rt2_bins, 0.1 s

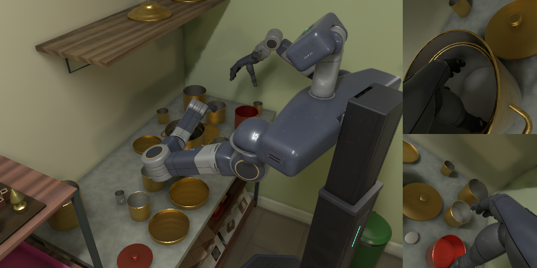R 539 -262 285, 0 0 -100, 97 24 0, 96, tips 15 -12 123, 21 106 124, 4 106 125, -13 107 122, -28 104 102. L 547 60 89, -14 3 -99, -99 8 15, 96, tips 17 0 126, 24 -126 114, 4 -126 120, -14 -122 115, -27 -87 109. Base. Camera -352 776 970, 61 -54 -58, -67 -74 -1

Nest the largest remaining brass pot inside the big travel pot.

0 128 128 128 128 128 128 0 128 128 128 128 128 128 128 128 128 128 128 128 128 128 128 129 128 128 128 128 128 0 125 121 131 126 135 132 128 138 132 130 135 132 128 129 128 128 128 128
